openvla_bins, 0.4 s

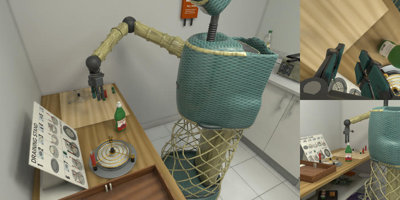R -344 -26 1194, -2 84 54, 79 34 -50, 35. Base. Camera 845, 2 -84 -55

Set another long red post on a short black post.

118 100 200 128 128 128 80 128 128 128
